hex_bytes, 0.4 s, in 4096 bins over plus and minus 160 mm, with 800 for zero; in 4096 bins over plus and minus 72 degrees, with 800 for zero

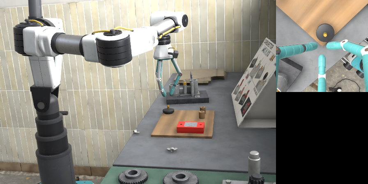R 89 378 1345, 1 100 2, -100 1 1, 21, tips 0 -17 199, 15 9 199, -15 9 200. Base. Camera 468, -2 26 96, 100 7 0

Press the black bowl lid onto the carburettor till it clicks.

7FE800804800800800E0E800800800800800800800800800800800800
